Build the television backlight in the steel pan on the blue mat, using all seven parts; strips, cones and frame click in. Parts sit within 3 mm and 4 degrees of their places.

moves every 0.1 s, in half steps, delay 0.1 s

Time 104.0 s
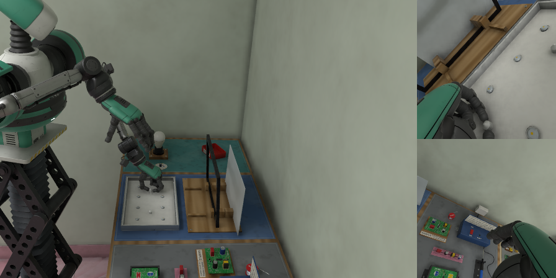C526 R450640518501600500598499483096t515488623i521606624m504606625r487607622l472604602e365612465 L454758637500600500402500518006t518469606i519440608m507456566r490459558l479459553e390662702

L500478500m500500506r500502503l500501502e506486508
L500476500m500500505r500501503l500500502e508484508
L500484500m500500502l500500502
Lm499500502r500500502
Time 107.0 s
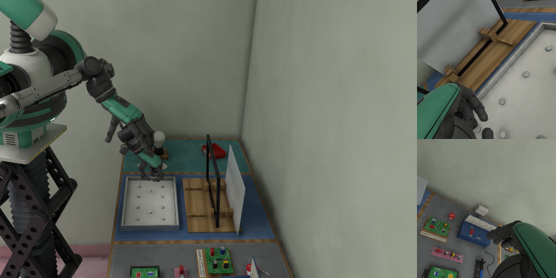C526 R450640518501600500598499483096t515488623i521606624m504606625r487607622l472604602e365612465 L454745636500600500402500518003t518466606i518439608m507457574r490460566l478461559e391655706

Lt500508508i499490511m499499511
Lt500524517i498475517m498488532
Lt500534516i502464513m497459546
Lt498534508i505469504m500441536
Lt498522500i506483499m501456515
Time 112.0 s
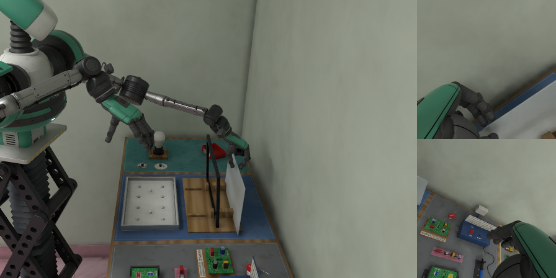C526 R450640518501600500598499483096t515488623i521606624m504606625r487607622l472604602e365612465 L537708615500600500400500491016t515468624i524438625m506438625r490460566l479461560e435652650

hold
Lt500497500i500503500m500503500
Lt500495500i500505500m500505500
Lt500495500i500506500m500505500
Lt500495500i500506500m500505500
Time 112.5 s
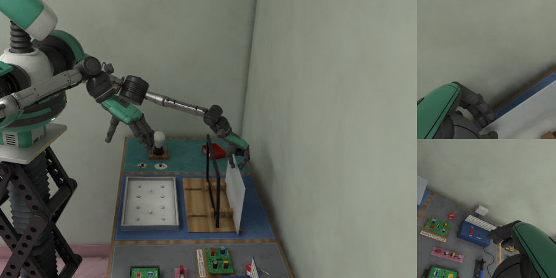C526 R450640518501600500598499483096t515488623i521606624m504606625r487607622l472604602e365612465 L537708615500600500400500491007t515464624i524442626m506442626r490460566l479461560e435652650

Lt500496500i500506500m500505500
Lt500496500i500506500m500506500
Lt500495500
Lt501488496i498507497m500505497r500499498l500500499
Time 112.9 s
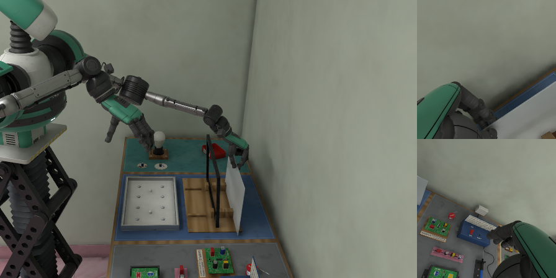C526 R450640518501600500598499483096t515488623i521606624m504606625r487607622l472604602e365612465 L537708615500600500400500491000t515462625i524447626m506447626r490460566l479461560e435652650

Lt503475488i496512494m499510493r500500497l500500497
Lt505466481i495517491m498515490r500500497
Lr500500497l501499497
Li496518492m498516491r500500497
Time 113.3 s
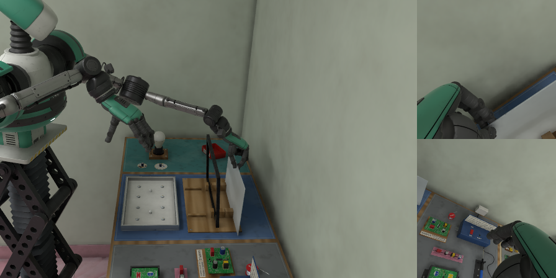C526 R450640518501600500598499483096t515488623i521606624m504606625r487607622l472604602e365612465 L537708615500600500400500491000t515459624i524448626m507448625r490460563l479461557e435652650

Lr500500497l501499498
Lr500500497l500500498
L498496499
Li498519491r500499497l500500498
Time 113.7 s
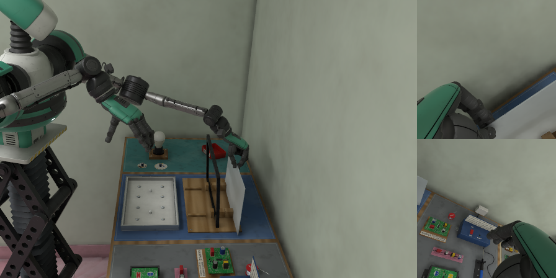C526 R450640518501600500598499483096t515488623i521606624m504606625r487607622l472604602e365612465 L537708615500600500400500491000t514459624i521448626m506448625r490460559l479460554e435652650

hold
hold
L500490500i497518491r500499499l500499498
L500478500
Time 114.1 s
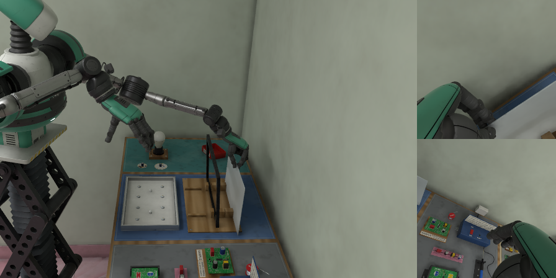C526 R450640518501600500598499483096t515488623i521606624m504606625r487607622l472604602e365612465 L537707615500600500400500491000t514459624i523448626m506448625r490459557l478459552e435652650

L500456500
L500436500m499515491r499499499
L499410502e511468520
L500390500
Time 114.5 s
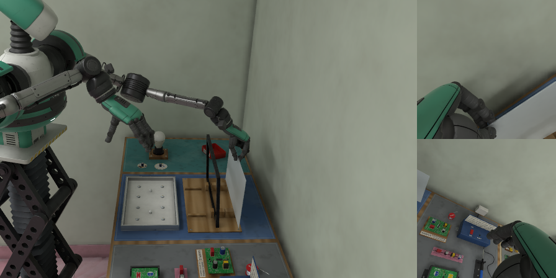C526 R450640518501600500598499483096t515488623i521606624m504606625r487607622l472604602e365612465 L537695615500600500400500491000t515459624i524449625m507448625r490458556l478459551e437648653

L498372499
L498364499
L498360499
L494362498499502502500
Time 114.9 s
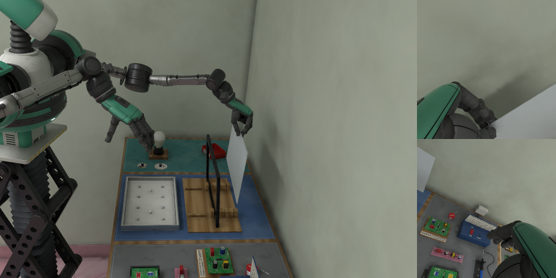C526 R450640518501600500598499483096t515488623i521606624m504606625r487607622l472604602e365612465 L537671615501600500400501490000t515459624i524449625m507448625r490458556l478459551e439641655

L476374498500504500500
L452394496500508500500e498470531
L418430499500518500500
L390462500500528500500
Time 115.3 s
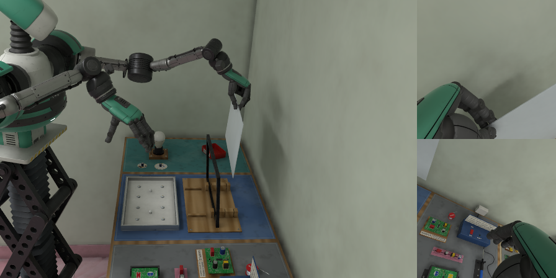C526 R450640517500600500599499483096t515488623i521606624m504606625r487607622l472604602e365612465 L527645614501600500400501497000t515459624i524449625m507448625r490458556l478459551e439632661

L371494503501538498500
L363510503501546498500
L359518502500550500500e440538594
L361520501500552500500e435524589
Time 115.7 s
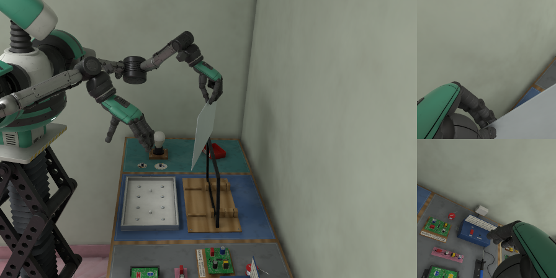C526 R450640518500600500599499483096t515488623i521606624m504606625r487607622l472604602e365612465 L503645615503600500403503524000t515459624i524449625m507448625r490458556l478459551e433640676

L371524497501556502500
L382528494503558505500
L397534490503562505500
L412538487504566507500
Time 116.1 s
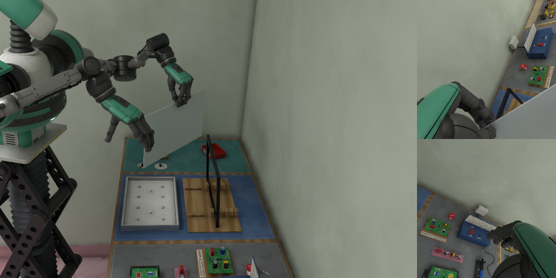C526 R450640518501600500599499483096t515488623i521606624m504606625r487607622l472604602e365612465 L474651615502600501424501565000t515459624i524449625m507448625r490458556l478459551e417645694

L427542487509566506500
L437548488513564505500
L451554489520562501500
L465558491528560497500
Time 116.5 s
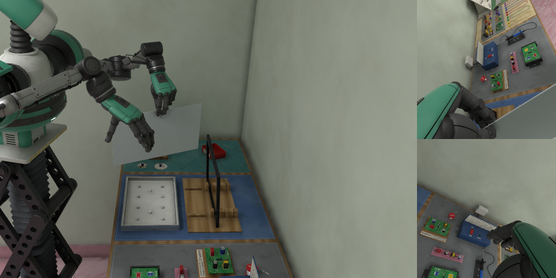C526 R450640518501600500598499483096t515488623i521606624m504606625r487607622l472604602e365612465 L461660614501600508456493590000t515459624i524449625m507448625r490458556l478459551e414646697

L475560493531560494500
L480562497533558492500
L480564499533556492500
L480564499534556490500
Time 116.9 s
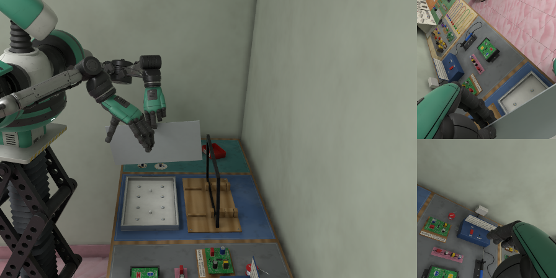C526 R450640518501600500598499483096t515488623i521606624m504606625r487607622l472604602e365612465 L457673614515595528497472596000t515459624i524449625m507448625r490458556l478459551e416649693

L480562499536558491500
L480562499536558491500
L482564499534556490500
L479564501534556490500
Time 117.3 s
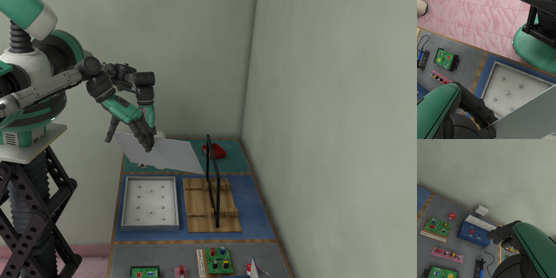C526 R450640518501600500598499483096t515488623i521606624m504606625r487607622l472604602e365612465 L453688614539583541535446576000t515459624i524449625m507448625r490458556l478459551e419653688

L479564503534558490500
L479564503534556488500
L476566504534554482500
L472570503531550475500
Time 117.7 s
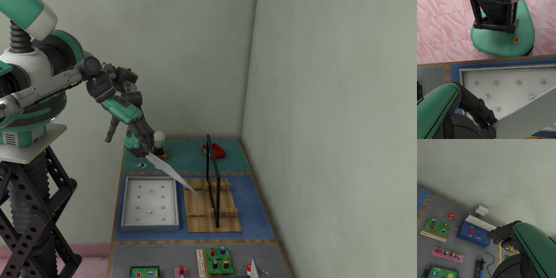C526 R450640518501600500598499483096t515488623i521606624m504606625r487607622l472604602e365612465 L450700615560569540553428545000t515459624i524449625m507448625r490458556l478459551e420655685

L468574504527546468500
L464576505523542460500i496516492r500499500
L459576506518538455500
L455574505514532456500
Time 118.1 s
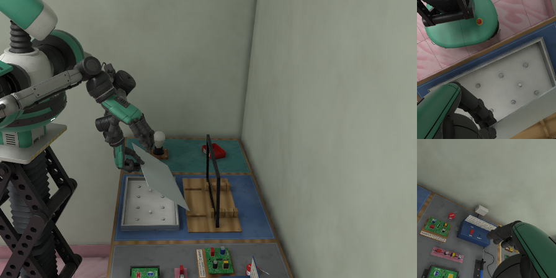C526 R450640518501600500598499483096t515488623i521606624m504606625r487607622l472604602e365612465 L444715615586544526542410513000t514460624i521448625m507448625r490457556l478459551e417660685

L451568504510526461500i499519491
L452558500506520469500
L463542501504514478500
L475526500502510484500i497516493e494516490
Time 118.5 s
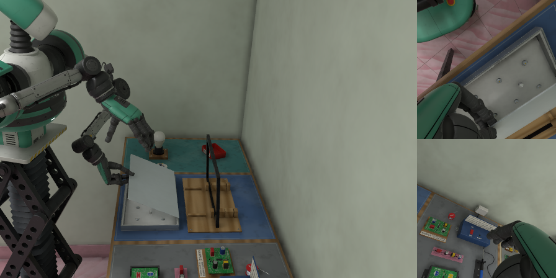C526 R450640518501600500598499483096t515488623i521606624m504606625r487607622l472604602e365612465 L434728615598517510517402502000t515460624i523449625m507448625r490457556l478459551e410668683

L490512499
L498504499
Lt504466482i497517492m498514492
hold
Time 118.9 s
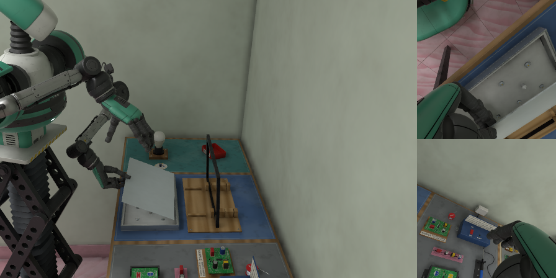C526 R450640518501600500598499483096t515488623i521606624m504606625r487607622l472604602e365612465 L433730615599514508514401501000t515460624i523449626m507448625r490457556l478459551e410669682

Li496516492
Li494511494m497515491
L501502502501498498500
L503510503499496496500
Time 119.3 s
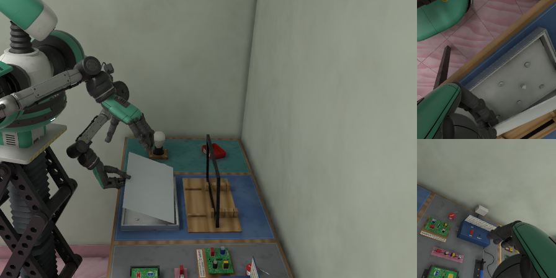C526 R450640518501600500598499483096t515488623i521606624m504606625r487607622l472604602e365612465 L433730615599514508514401501000t515460624i523449625m507448625r490457556l478459551e410669682

L505514503498496493500t505466482i497516493m498515492
L505516503496496493500i498518492
L503514505497496495500i496516493
L501506502i495514494m500514492
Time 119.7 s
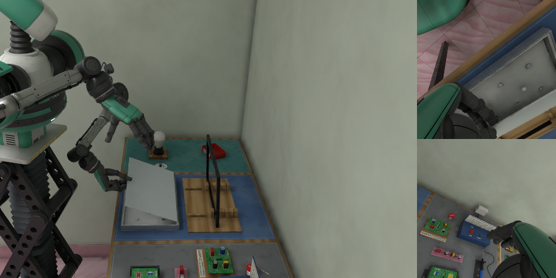C526 R450640518501600500598499483096t515488623i521606624m504606625r487607622l472604602e365612465 L434733616599510511510401504000t515460624i523449625m505448625r490457556l478459551e410670682

Li496516493m500513493
hold
hold
Lt503466482i493510495m497516491
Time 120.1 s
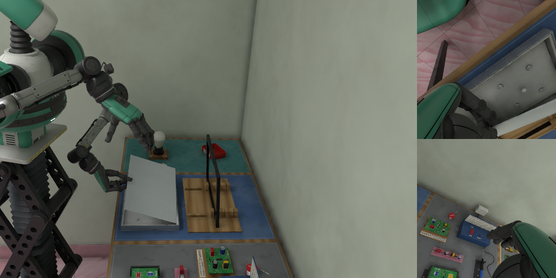C526 R450640518501600500598499483096t515488623i521606624m504606625r487607622l472604602e365612465 L434733616599510512510401504000t516461624i527451625m509448625r490457556l478459551e410671681

hold
L502500501
L502500501t506466482i495515493m500514492
hold
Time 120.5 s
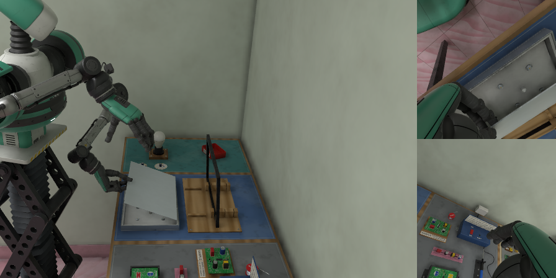C526 R450640518501600500598499483096t515488623i521606624m504606625r487607622l472604602e365612465 L434733616599510512510401504000t514460624i524449626m504449625r490457556l478459551e410671681

Lm501512493
hold
hold
L500498500504500499500
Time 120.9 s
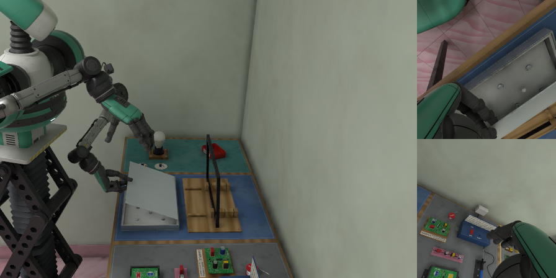C526 R450640518501600500598499483096t515488623i521606624m504606625r487607622l472604602e365612465 L434733616599510512510401504000t515460624i524449626m503449625r490457556l478459551e410671681

L498498499506500500500
L498498499508498500500t504466481
L498498499508498500500
hold
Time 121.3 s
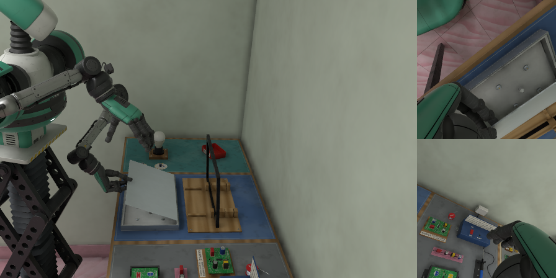C526 R450640518501600500598499483096t515488623i521606624m504606625r487607622l472604602e365612465 L434733616599510513510401499000t515460624i524449626m503449625r490457556l478459551e410671680

hold
L501504498
L501508496t504466482i495517492
L501514496
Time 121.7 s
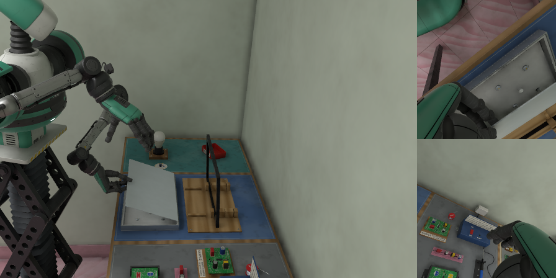C526 R450640518501600500598499483096t515488623i521606624m504606625r487607622l472604602e365612465 L434734616599510513510401498000t515460624i523448626m503449625r490457556l478459551e410672679

L501518498
L500516500t504466482i497519491
L500510500
L498504499
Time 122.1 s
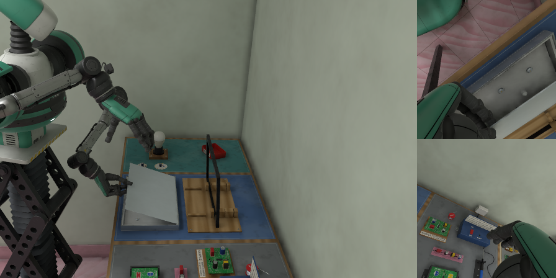C526 R450640518501600500598499483096t515488623i521606624m504606625r487607622l472604602e365612465 L434737616599510513510401498000t514460624i523448626m503449625r490457556l478459551e409673678

Li496517492
hold
hold
L500494500
L500490500
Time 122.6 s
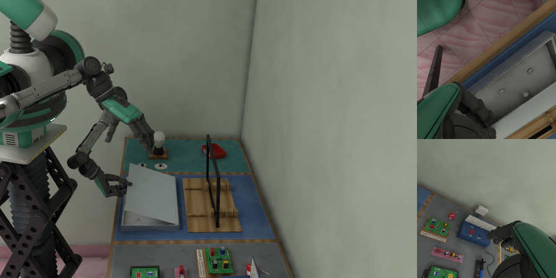C526 R450640518501600500598499483096t515488623i521606624m504606625r487607622l472604602e365612465 L434737616599510513510401498000t514460624i523448626m503449625r490457556l478459551e409673678

L499494502
L499504504
L499510504
L499512502
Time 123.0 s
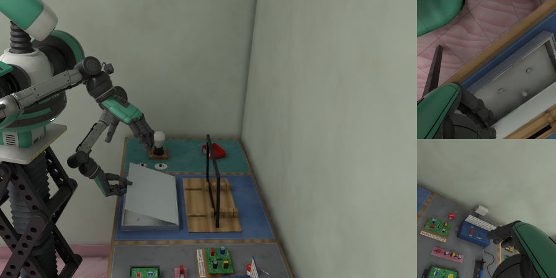C526 R450640518501600500598499483096t515488623i521606624m504606625r487607622l472604602e365612465 L434737616599510513510401498000t514460624i523448626m503449625r490457556l478459551e409673678

hold
Lt503466482i496518491m502512494
hold
hold
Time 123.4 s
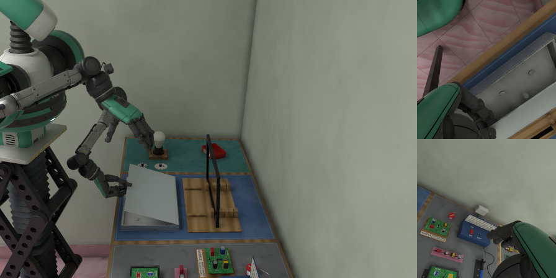C526 R450640518501600500598499483096t515488623i521606624m504606625r487607622l472604602e365612465 L434738616599510513510401498000t514460624i524449625m509449625r490457556l478459551e409674678

L501500502499500512500t502473488i496513494m497509495
L502498501500500525500t500490497i498504499m499503499
L506498500500500533500t500501500i500499500m500499500
L513498499501502537500t500501500i501499500m500499500
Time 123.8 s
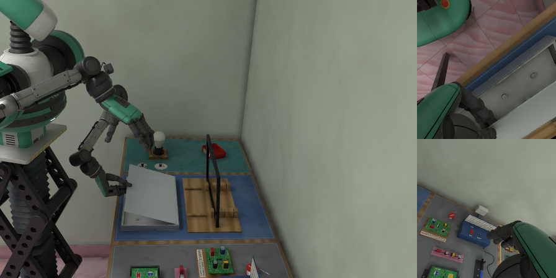C526 R450640518501600500598499483096t515488623i521606624m504606625r487607622l472604602e365612465 L434739616597521513522402498000t514461624i523448626m508448625r490457556l478459551e410672679

L516498500502502540500t500502500i500498500m500498500
L516500500503504542500t500502500m500498500
L515502498503504544500t500505499i500494499m500493499r500501501l500501501
L515502498501504544500t501510500i501487499m499488500r500500503l501503503
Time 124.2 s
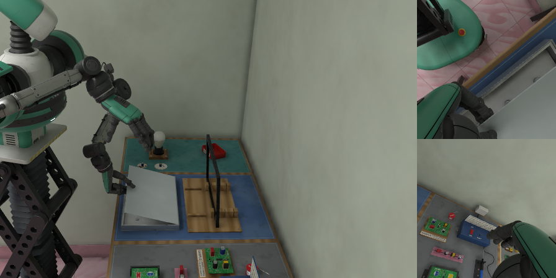C526 R450640518501600500598499483096t515488623i521606624m504606625r487607622l472604602e365612465 L436740616585552512552415495006t514464624i524444626m508444625r490457556l478459551e414666683

L513502497500504546500t501515500i501480498m499485500r500500504l501502505
L513504497500504546500t501517501i500477497m499484501r500501503
L511506499499504545500t500518500i499476496m499483500r500503504l500500502e520480493
L513506499494502546500t500513500i498479497m499485500r500502505l500499503
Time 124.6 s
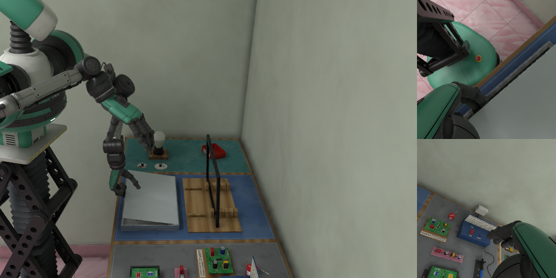C526 R450640518501600500598499483096t515488623i521606624m504606625r487607622l472604602e365612465 L438743616564576511577437492049t515484625i524416623m507423625r490459561l479461556e418662682

L513506499494500546500m499491500r500501505
L508510500494500548500i500502502m499496500r500500502l500500503
L508512500494500548500i501510504r500500501
L506510500495500544500i501510504
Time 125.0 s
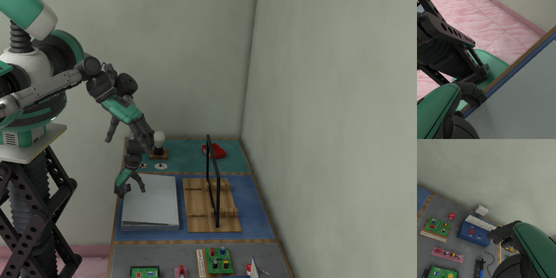C526 R450640518501600500598499483096t515488623i521606624m504606625r487607622l472604602e365612465 L439746616534594508594466493065t515491625i523409624m506414625r490460566l478461559e420661678

L501506498497500528500i500507502m500501500
L496502499i500506501m500502500l501500500
L490500499i500506500
L487500501
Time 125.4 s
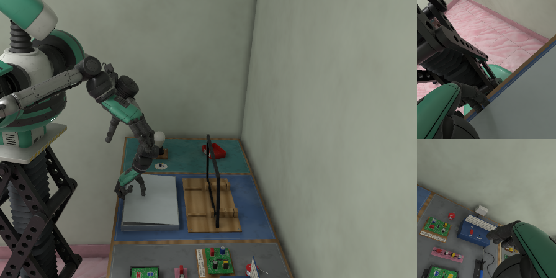C526 R450640518501600500598499483096t515488623i521606624m504606625r487607622l472604602e365612465 L439747615522597507597478493062t515491625i524415626m506415625r490460566l479461559e421662676

L484500500i500503500
L482496497i500502500
L484488498i500499500
L488476499i500497500
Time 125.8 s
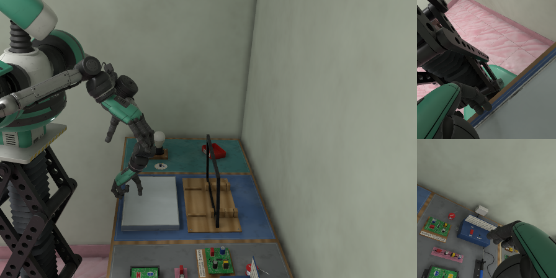C526 R450640518501600500598499483096t515488623i521606624m504606625r487607622l472604602e365612465 L435746615523597507597478494059t515491625i524419626m506416625r490460566l479461559e420662677

L494456500
L498446499
L500462500
L499486502
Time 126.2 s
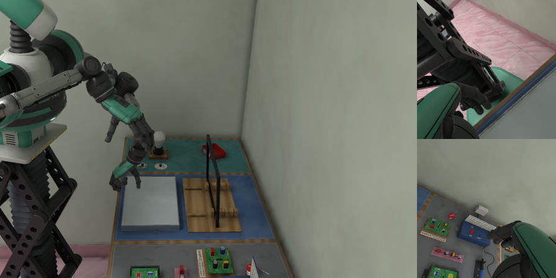C526 R450640518501600500598499483096t515488623i521606624m504606625r487607622l472604602e365612465 L434737615523597507597478494061t515491625i524416626m506416625r490460566l479461559e421659680

hold
hold
L510494501500498492500t500498500i500502500m500503500
L522486504498498483500t500492500i500508500m500508500
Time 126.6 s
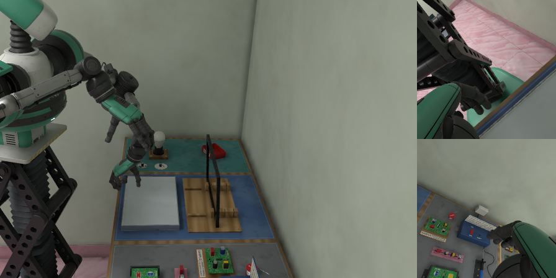C526 R450640518501600500598499483096t515488623i521606624m504606625r487607622l472604602e365612465 L435736615524597507597476494060t515491625i524416626m506416625r490460566l479461559e421659681

L539474508498498468500t500489500i500511500m500512500
L555466512500496454500t500489500i500512500m500512500
L566458515498494444500t500490500i500506500m500505500
L574454517498494437500t500497500i500505500m500504500
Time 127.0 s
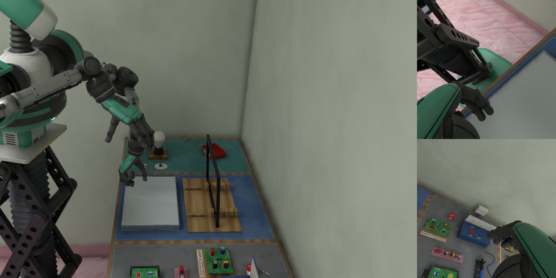C526 R450640518501600500598499483096t515488623i521606624m504606625r487607622l472604602e365612465 L445730617548588506588453497036t515479625i524429626m506429626r490460566l479461559e420656684

L578454516498494435500t500497500
L578456516498494435500t501492498i499506499m500506499r500500499
L579460514498496435500t500498500i500501500m500501500r500499500
L577466514496500435500i500499500r500500501
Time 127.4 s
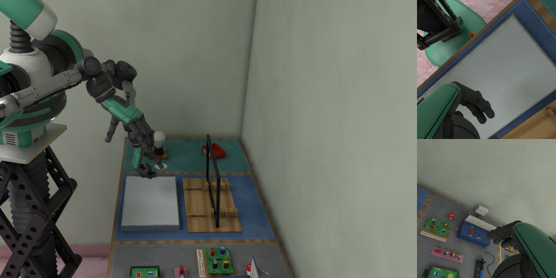C526 R450640518501600500598499483096t515488623i521606624m504606625r487607622l472604602e365612465 L463719620582557507557418502024t516472624i523434625m506434625r490460566l479461559e418651690

L575472513498502435500r500500501
L573476513499504434500
L574480511499508434500
L574484511498508435500e495514497
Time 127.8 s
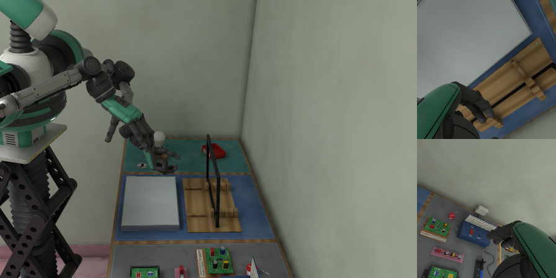C526 R450640518501600500598499483096t515488623i521606624m504606625r487607622l472604602e365612465 L480711621599513504513401505028t515474625i524432626m506432625r490460566l479461559e415652693

L574486511499508442500
L572486510501508449500
L566490509501506463500
L558494507500504475500
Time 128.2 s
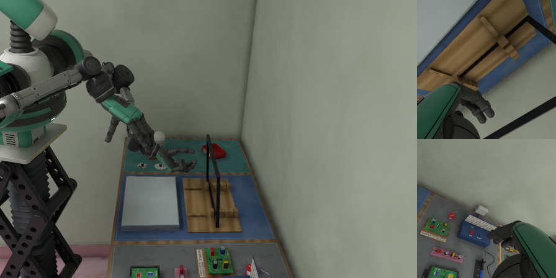C526 R450640518501600500598499483096t515488623i521606624m504606625r487607622l472604602e365612465 L496706623596473498473404507028t515474625i524432626m506432625r490460566l479461559e415656691

L544498505
L528500505
L512498503500500500500
L504500501
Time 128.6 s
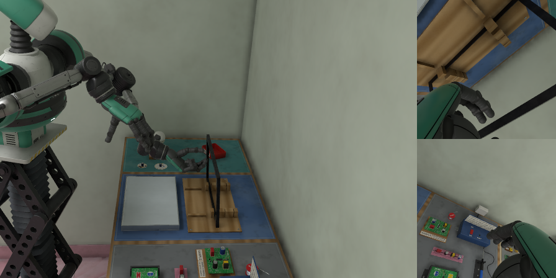C526 R450640518501600500598499483096t515488623i521606624m504606625r487607622l472604602e365612465 L504705623594466497466406507028t515474625i524432626m506432625r490460566l479461559e416657688

hold
hold
L503500503
L511500507
L518500509501498498500
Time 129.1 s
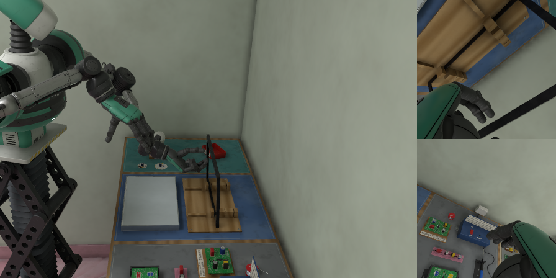C526 R450640518501600500598499483096t515488623i521606624m504606625r487607622l472604602e365612465 L504705624594466497466406507028t515474625i524432626m506432625r490460566l479461559e417657687

L525500509
L526500505
L524498502
L518498503
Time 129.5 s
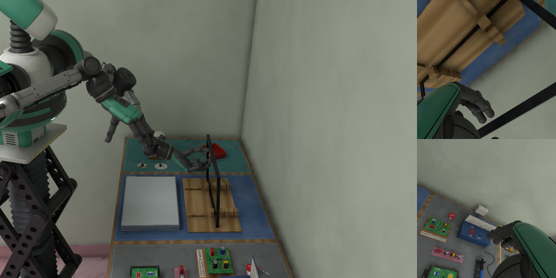C526 R450640518501600500598499483096t515488623i521606624m504606625r487607622l472604602e365612465 L509706625593465498465407507028t515474625i524432626m506432625r490460566l479461559e418657686

L514498502
hold
hold
hold
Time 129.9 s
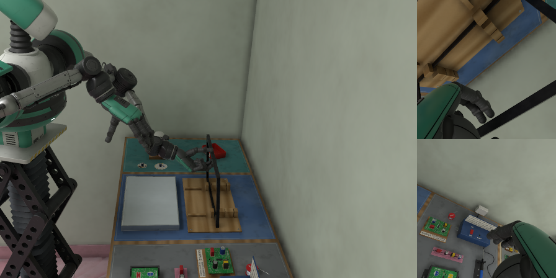C526 R450640518501600500598499483096t515488623i521606624m504606625r487607622l472604602e365612465 L512705625594465498465407507028t515474625i524432626m506432625r490460566l479461559e418657685

Lt500494500i500505500m500505500
hold
Lt500494500i500506500m500506500
Lt500495500i500506500m500505500
Lt500495500i500506500m500505500
